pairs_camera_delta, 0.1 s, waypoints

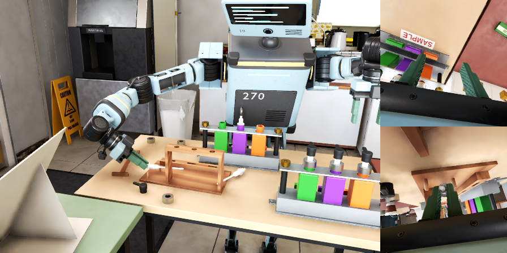R -163 135 1186, 76 61 21, 3 -36 93, 12. L 536 -21 1014, 0 94 35, 99 4 -11, 62. Base. Camera 576, 0 -94 -34

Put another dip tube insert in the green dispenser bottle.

R: position x=+7 y=-54 z=-16 rotation rx=+11.0 ry=+3.6 rz=+5.7 grip=-11 | L: position x=+1 y=+0 z=+0 rotation rx=+0.2 ry=+0.0 rz=+0.1 | base forward=+0 left=+0 turn_left=+0.0
